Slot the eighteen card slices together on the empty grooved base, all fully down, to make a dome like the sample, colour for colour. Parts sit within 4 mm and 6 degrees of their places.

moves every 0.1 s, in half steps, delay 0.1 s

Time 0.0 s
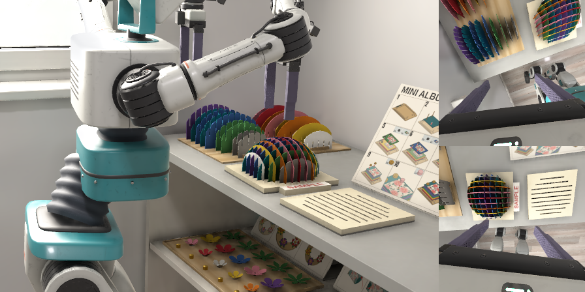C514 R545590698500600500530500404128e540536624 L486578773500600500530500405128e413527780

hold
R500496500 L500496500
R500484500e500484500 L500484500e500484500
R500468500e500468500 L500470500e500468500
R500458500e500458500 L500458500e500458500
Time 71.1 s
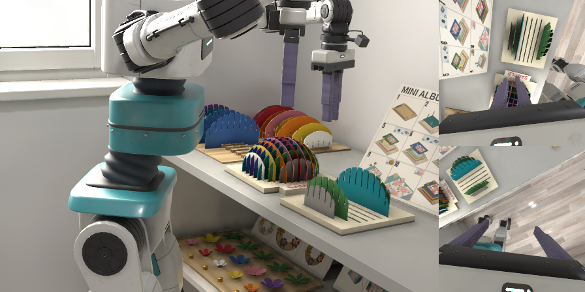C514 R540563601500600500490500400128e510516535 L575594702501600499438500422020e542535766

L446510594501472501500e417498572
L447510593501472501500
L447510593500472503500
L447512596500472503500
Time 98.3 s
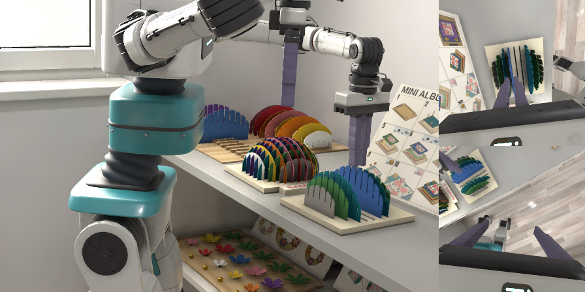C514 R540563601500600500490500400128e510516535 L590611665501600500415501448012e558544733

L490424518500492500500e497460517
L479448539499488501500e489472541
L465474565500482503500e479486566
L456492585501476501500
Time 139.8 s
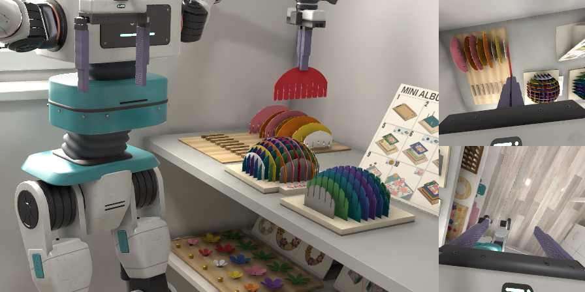C514 R454563609500600500428500430128e389516579 L568575785500600501550501413002e498520810

L515510396
L515512396499498499500e567514481
L515512396e576524476
L515510396497500500500
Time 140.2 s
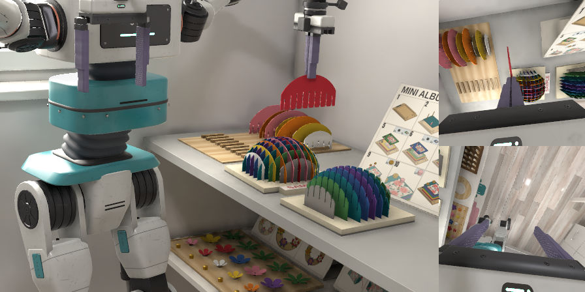C514 R454563609500600500428500430128e389516579 L571578761500600501551501414002e512521807

L516510397
L516512397
L516512397
L515512396
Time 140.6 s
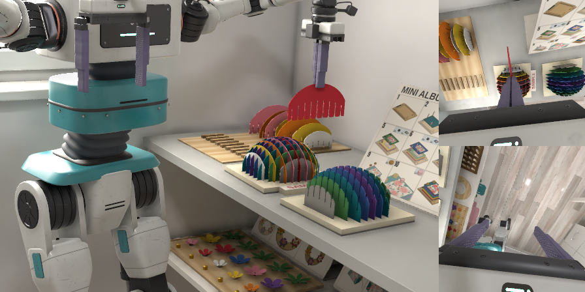C514 R454563609500600500428500430128e389516579 L574580738500600501551501414002e531528797

L515510396499498499500
L516510397
L518512396e561548404
L515512396e550520407
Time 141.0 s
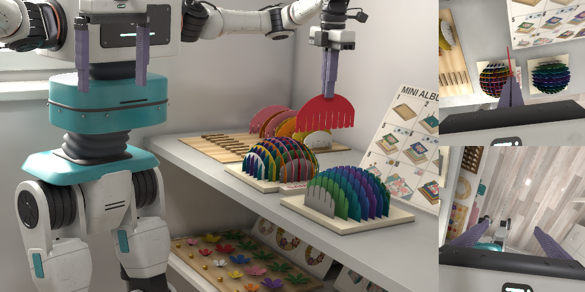C514 R454563609500600500428500430128e389516579 L578583715500600500551500414002e549543779

L515510396e540500414
L515510396e532488415
L515512396e527480415
L516512397e520480419
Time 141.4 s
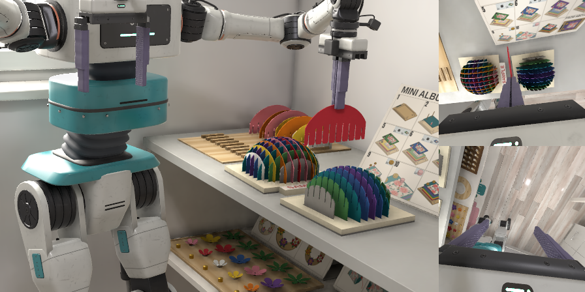C514 R454563609500600500429500430128e389516579 L581585692500600501551501414002e559545758

L516510400
L514510404
L512510425
L509506451
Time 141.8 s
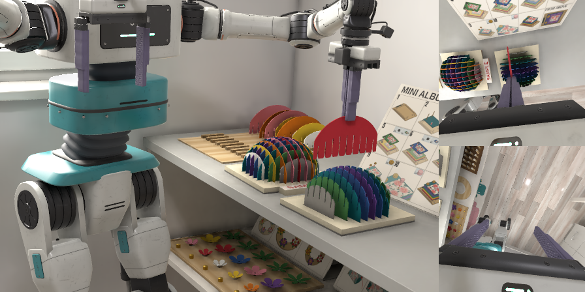C514 R454563609500600500428500430128e389516579 L584588669500600501551501414002e562542737

L504504477
hold
hold
L500500500
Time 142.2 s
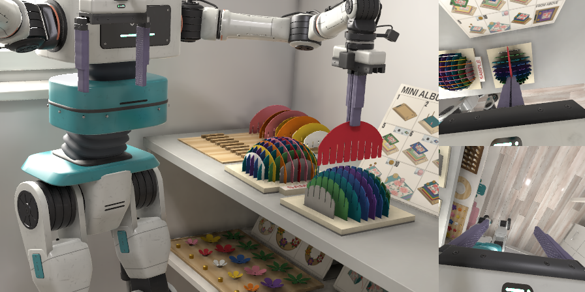C514 R454563609500600500429500430128e389516579 L585589663500600501551500414002e562542731

hold
hold
L501500499
L501500499500498500500
hold
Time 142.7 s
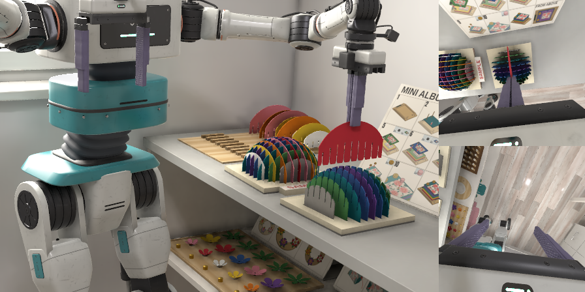C514 R454563609500600500428500430128e389516579 L585589663500600500551500414002e562542731

hold
L500518503
L500536506
L498546504
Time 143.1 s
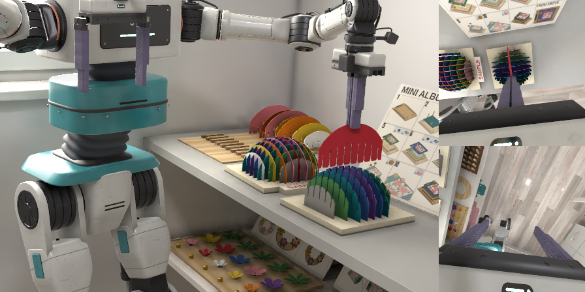C514 R454563609500600500428500430128e389516579 L585591663500600500552500415002e562543731

L499546501
L500540500
L501530501
L501516501
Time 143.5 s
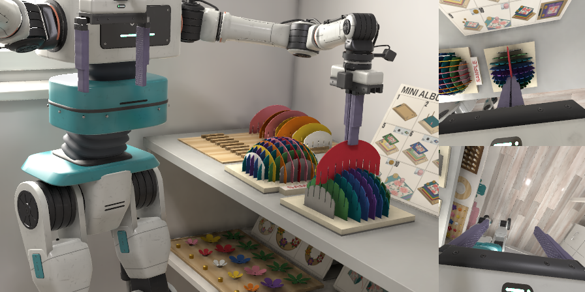C514 R454563609500600500428500430128e389516579 L585601663500600500552500415002e562547733

hold
hold
hold
hold
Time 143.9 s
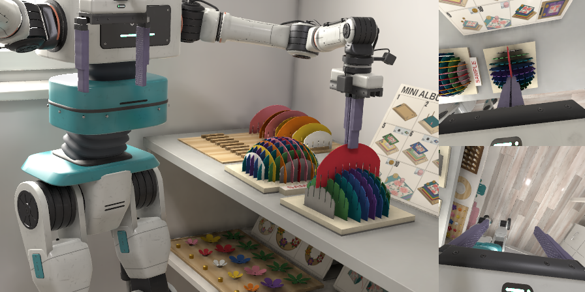C514 R454563609500600500428500430128e389516579 L585602663500600500552500415002e561548734

L500504497
L500508497
L500510500
L500510500
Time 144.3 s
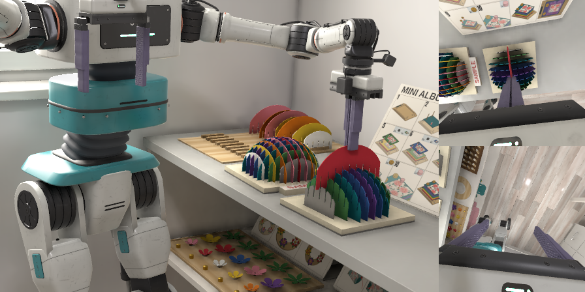C514 R454563609500600500428500430128e389516579 L585603663500600500552500415002e561548733

L500512500
L500512500
L500512500
L500512500
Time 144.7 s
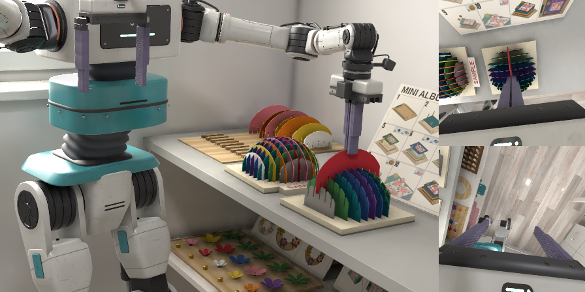C514 R454563609500600500428500430128e389516579 L585606663500600500552500415002e561549734

L499512501
L500510500
L501510501e500496503
L500510500
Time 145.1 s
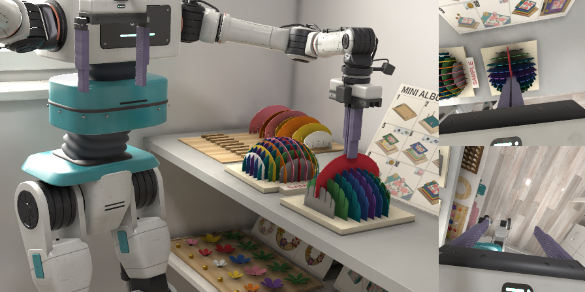C514 R454563609500600500429500430128e389516579 L585608663501600500552500415002e561550734

L500510500
L500512500
L500512500
L500512500
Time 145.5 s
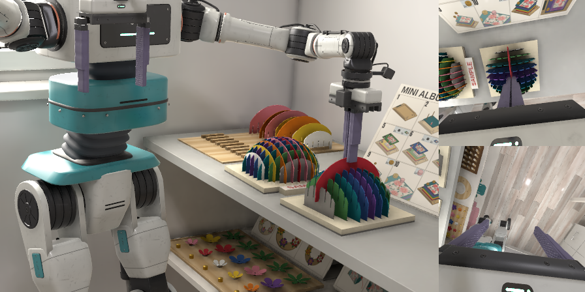C514 R454563609500600500428500430128e389516578 L585611663501600500552500415002e561550734

L500512500
L500508500
L500504500
hold
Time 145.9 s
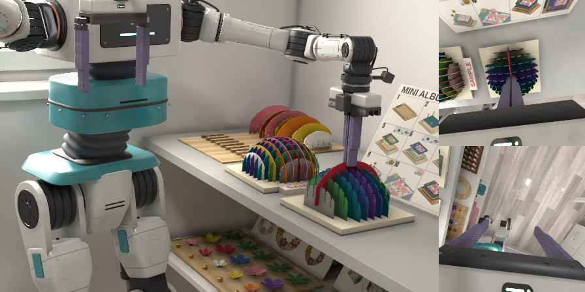C514 R454563609500600500428500430128e389516578 L585613663501600500552500415002e561551734

hold
L499500501500502500510
L499500501500502500508
L500500500
hold
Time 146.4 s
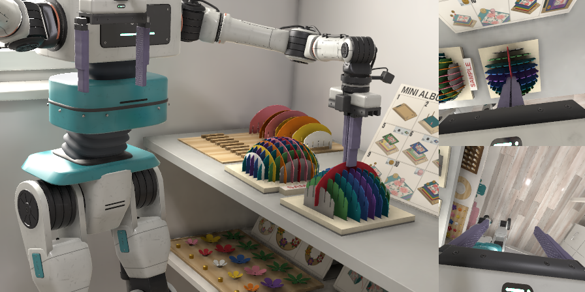C514 R454563609500600500428500430128e389516578 L585613663501600500551500414005e561552734

hold
hold
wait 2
L500478503
L498458510500500500512
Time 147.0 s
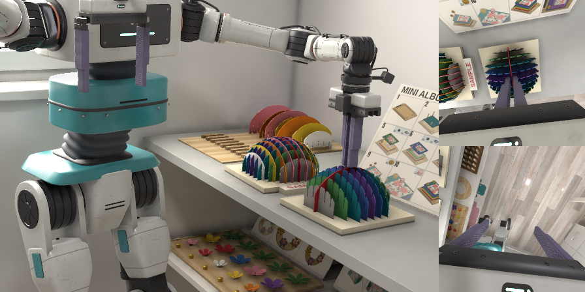C514 R454563609500600500428500430128e389516578 L585613663501600500551500414009e561552734

L495466538
L492486570
L491496593
L488500601
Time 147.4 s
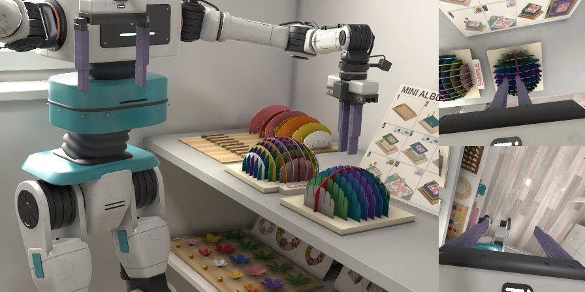C514 R454563609500600500429500430128e389516578 L584606671501600500551500414021e561549743

L487500603
L488500604
L488502604
L488500604
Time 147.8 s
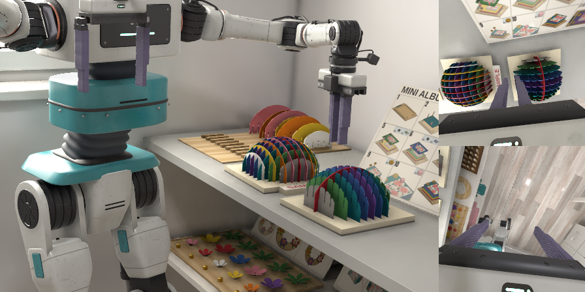C514 R454563609500600500428500430128e389516578 L582606694501600500551499414021e556547765

L488500604
L488500604
L488500604501502501500
L488500604e434464570
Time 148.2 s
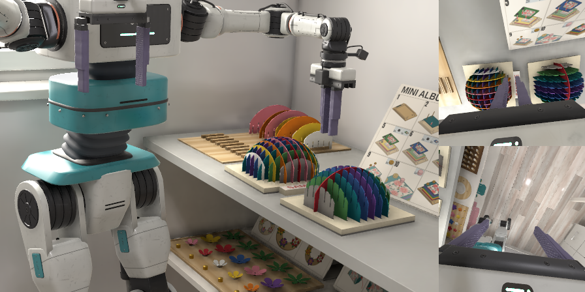C514 R454563609500600500428500430128e389516578 L579606718501600500551499414021e545539785

L488502604
L488502604
L487502606
L488502604
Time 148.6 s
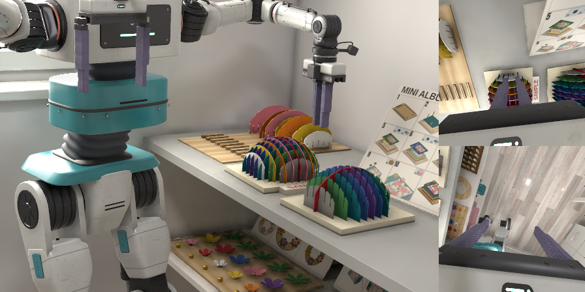C514 R454563609500600500428500430128e389516578 L577606741501600500551499414021e529531800

L488504604e430478533
L488504604501502501500e437484526
L491506604e443486521
L489508606e443488518
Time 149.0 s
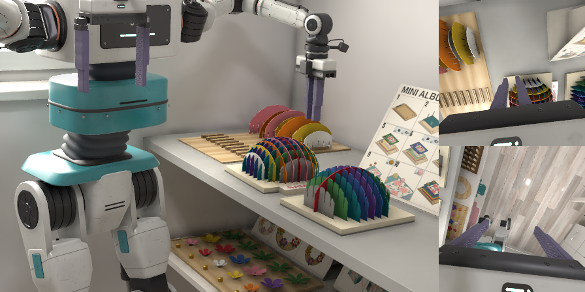C514 R454563609500600500428500430128e389516579 L574607765500600500550500413021e513525807

L488508604
L488506604
L490508603
L488510604
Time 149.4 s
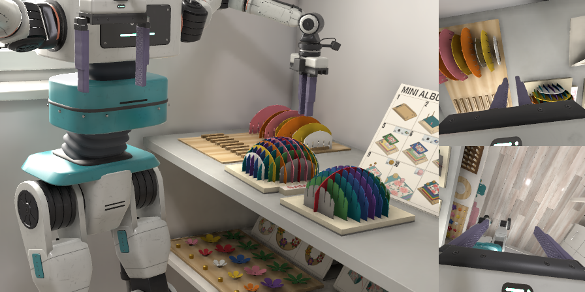C514 R454563609500600500428500430128e389516579 L572609788500600500550500413021e502523810

L488510604
L490508603500502500500
L489508606
L488510604e493518504
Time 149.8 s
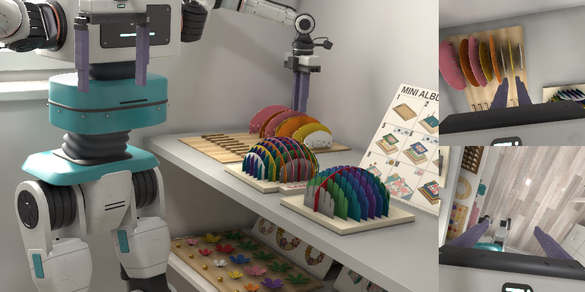C514 R454563609500600500428500430128e389516579 L569611811500600499549499413021e497524812

L488510601e500520503
L490508594503500500500e510520502
L493506572
L497504549
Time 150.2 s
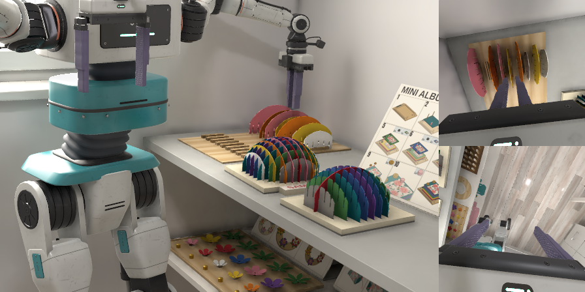C514 R454563609500600500428500430128e389516579 L567613834500600499549499413021e497528812

L496502525
hold
L501500501
hold
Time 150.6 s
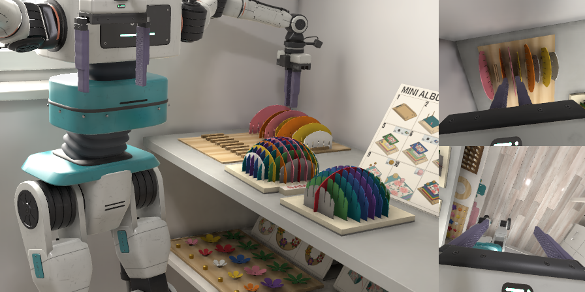C514 R454563609500600500428500430128e389516579 L566613841500600500549500413021e498530812

hold
L500514500
L500526500
L500526500
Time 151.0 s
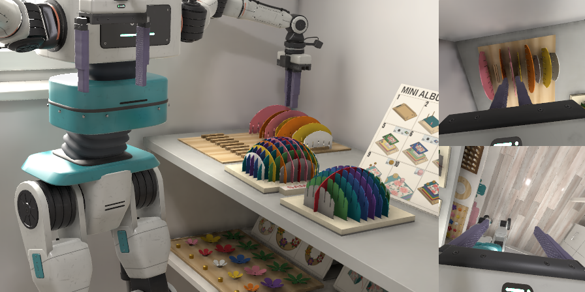C514 R454563609500600500428500430128e389516579 L566614841500600500549500413021e499530812

L501518499
L500510500
hold
hold
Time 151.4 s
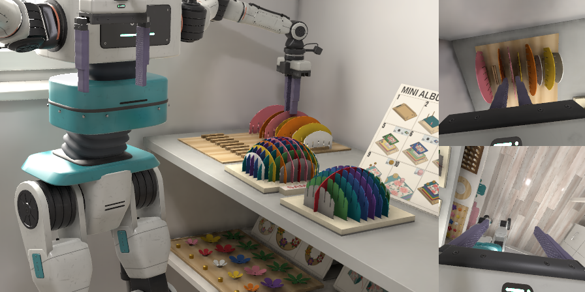C514 R454563609500600500429500430128e389516579 L566619841500600500549500413021e499532812

hold
L500500500500500500479
hold
hold
hold
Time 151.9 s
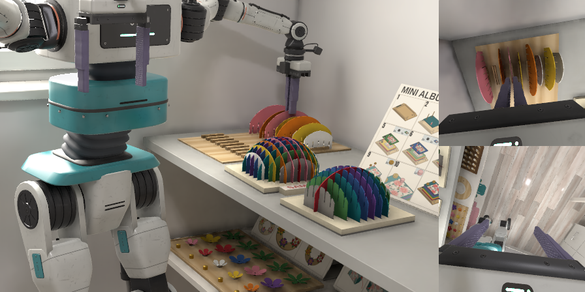C514 R454563609500600500428500430128e389516579 L566619841500600500549500413002e499532812

hold
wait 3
L500470500
L500438500
L497414500
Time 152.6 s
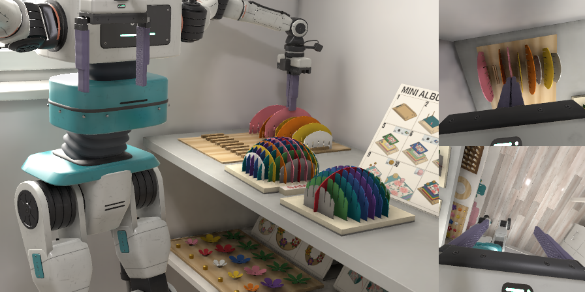C514 R454563609500600500428500430128e389516579 L567614841500600500549500413002e499531812

L500402500
L500396500
L499396499
L502404487
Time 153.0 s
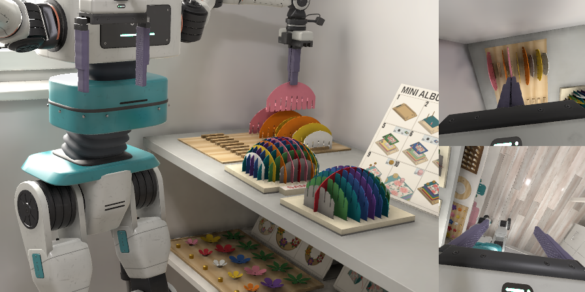C514 R454563609500600500428500430128e389516579 L566592841500600500549500413002e497523811

L505416470
L507436444
L508454418
L510472403
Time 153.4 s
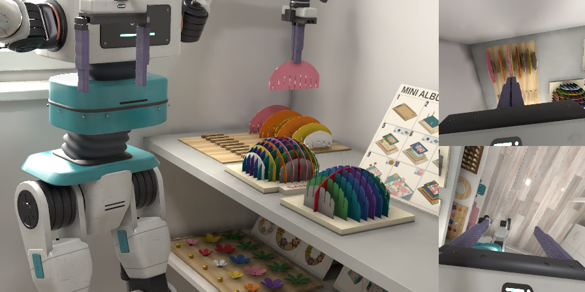C514 R454563609500600500429500430128e389516579 L568575831500600500549500413002e496515809

L513486397
L513496394
L515500393
L515500393497498500500
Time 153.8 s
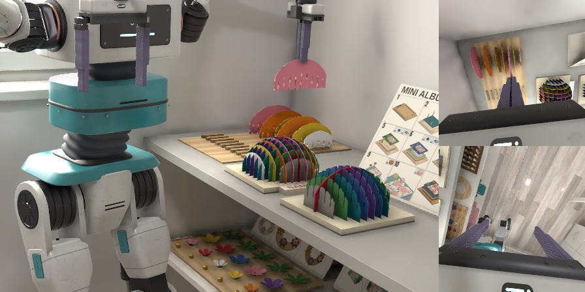C514 R454563609500600500428500430128e389516579 L570572809500600501549501413002e495511808

L515502393e522486491
L513506394
L512508393
L513508394
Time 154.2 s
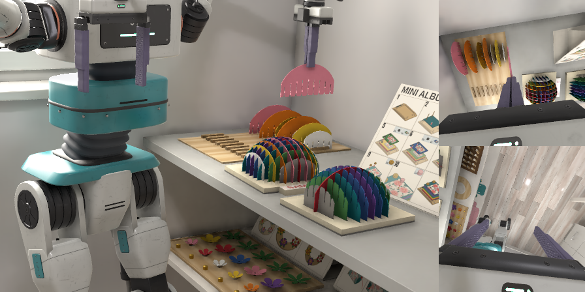C514 R454563609500600500428500430128e389516579 L573573785500600501550501413002e500509806

L513508394
L513510394
L513512394499498499500
L515512396
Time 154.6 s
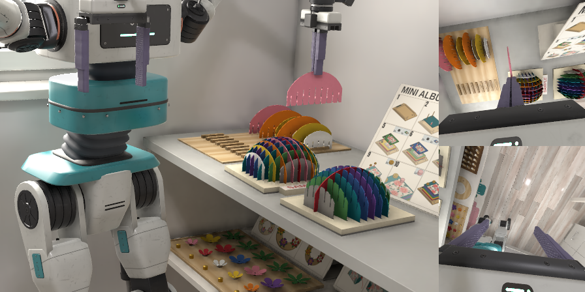C514 R454563609500600500428500430128e389516579 L576575761500600501550501413002e511509803

L513512397
L512512396
L513512400
L511508424e569568468
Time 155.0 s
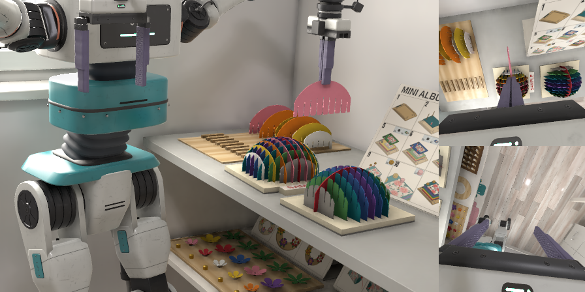C514 R454563609500600500428500430128e389516579 L578578738500600501551501414002e528515796

L509504451e546554476
L505502462e532526476
L504504463e522506479
L505504465
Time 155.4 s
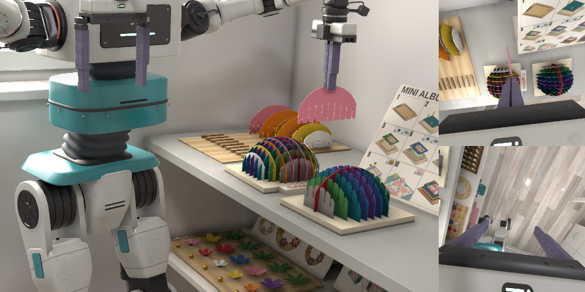C514 R454563609500600500429500430128e389516578 L580579727500600501551500414002e540526789

L506504459
L508504438
L510508420
L512510407
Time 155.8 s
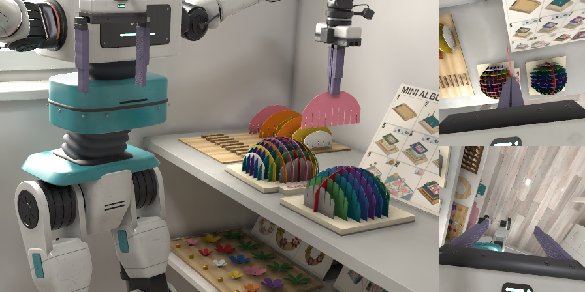C514 R454563610500600500429500430128e389516578 L581580715500600501551501414002e542514782

L513510400497498500500
L513510394
L513512394
L513512394
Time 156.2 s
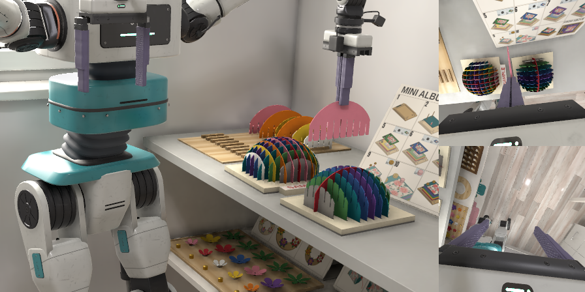C514 R454563609500600500428500430128e389516579 L584583693500600501552501414002e548501760

L513510394
L515510396
L515510399e514526410
L511508418e511528430
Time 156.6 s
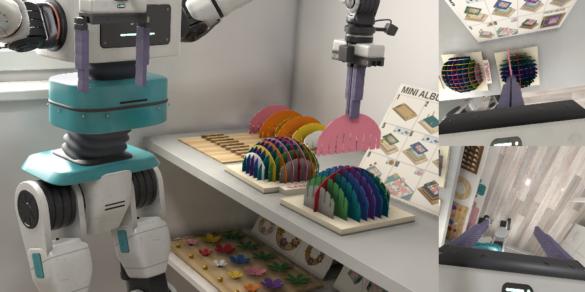C514 R454563609500600500428500430128e389516579 L586586669500600501552501414002e552500736

L510504444
L507500469
L503498489
hold
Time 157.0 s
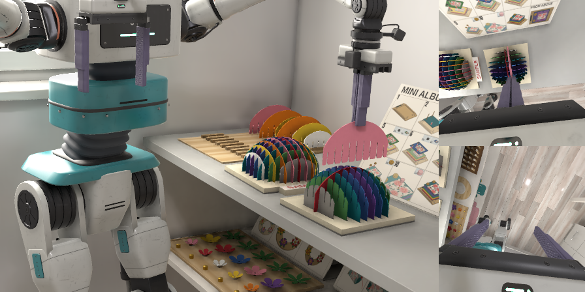C514 R454563609500600500429500430128e389516579 L587587659500600500552500414002e553504723

hold
hold
L500500500
L500506500
L501524501
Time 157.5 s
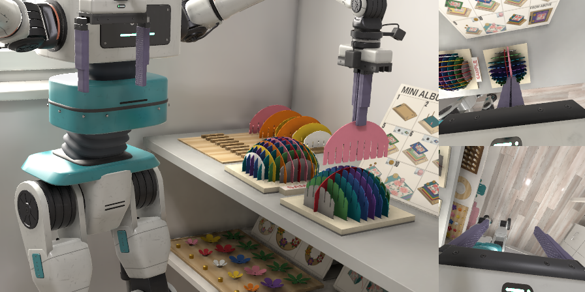C514 R454563609500600500428500430128e389516579 L588587658500600500552500414002e553504723

L503544503
L501554501
L501556499500498500500
L501554499
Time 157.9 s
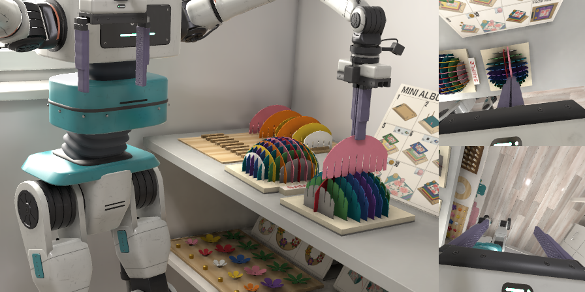C514 R454563609500600500428500430128e389516578 L588597659500600500552500414002e554507723

L500554500
L500552500
L500544500
L500534500
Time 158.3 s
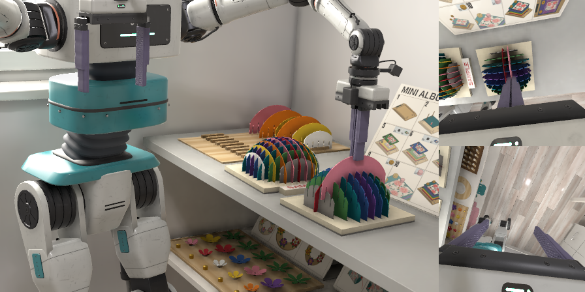C514 R454563609500600500428500430128e389516578 L588609659500600500552500415002e556512721

L500522500
L500510500
hold
hold
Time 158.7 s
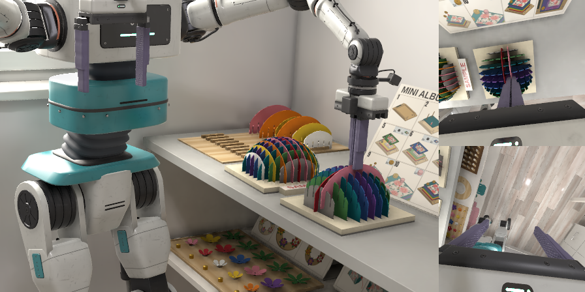C514 R454563609500600500428500430128e389516578 L588613659501600500552500415002e556515720

L500500500500500500510
L500500500500500500508
hold
hold
hold
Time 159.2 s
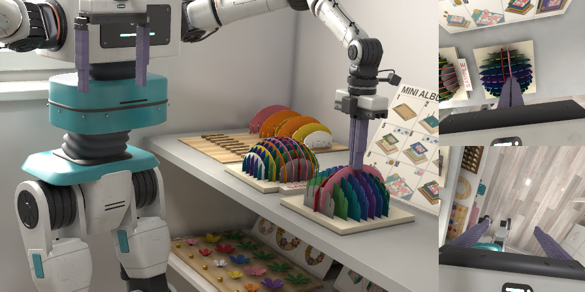C514 R454563609500600500428500430128e389516579 L588613659501600500552500415002e556515720

hold
hold
hold
L500478503
L498458510500500500512
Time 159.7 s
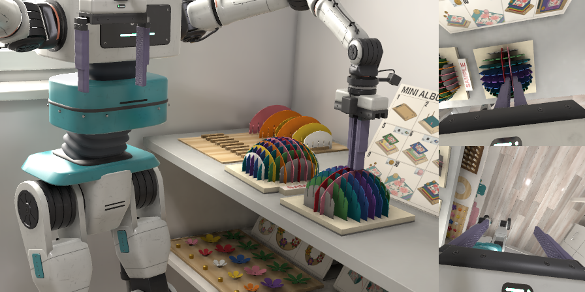C514 R454563609500600500428500430128e389516579 L588613659501600500552500415009e556515720

L493466539
L488484572
L486496593
L484500603
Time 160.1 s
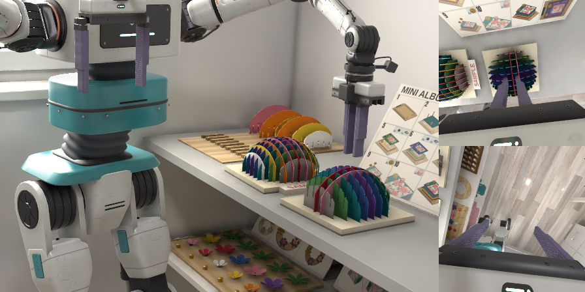C514 R454563609500600500429500430128e389516578 L587606667501600500552500415021e556510730

L482500607
L482500607
L482500607501502501500
L482500607
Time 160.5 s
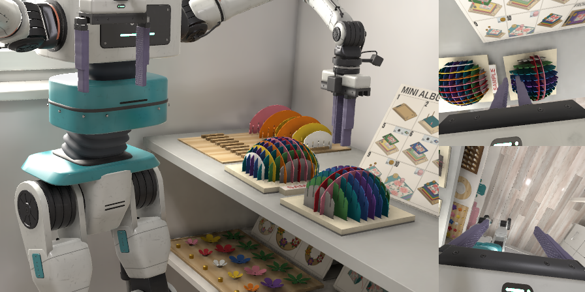C514 R454563609500600500428500430128e389516579 L583606690501600499552499415021e554509754

L484500600
L484500594
L487500580e467598588
L491502558e477630563
